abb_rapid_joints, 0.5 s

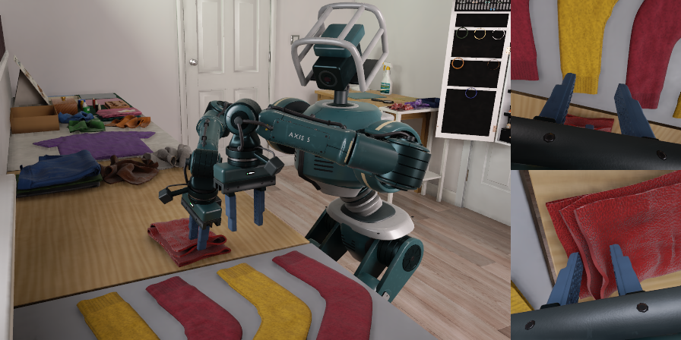R joints 103 -13 -110 52 107 -93 58, 505 60 842, 1 -24 -97, 5 -97 24, 33. L joints 109 47 -90 87 102 -105 -51, 491 263 963, -1 2 -100, 100 -6 -1, 46. Torso joints 246. Base. Camera 914 991 1337, -50 -81 -30, -85 52 1
T_ROB_R: MoveAbsJ [103.4,-13.1,-109.8,51.9,107.3,-92.7,58.3], vmax, fine, tool0;
T_ROB_R: g_MoveTo 33.0;
T_ROB_L: MoveAbsJ [108.9,46.5,-90.2,87.2,102.3,-105.2,-51.4], vmax, fine, tool0;
T_ROB_L: g_MoveTo 46.4;
Set_torso [245.7];
Set_base [0.0,0.0,0.0];

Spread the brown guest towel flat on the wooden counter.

T_ROB_R: MoveAbsJ [101.9,-12.8,-105.4,50.8,108.1,-88.3,58.2], vmax, fine, tool0;
Set_base [-0.1,0.0,0.0];
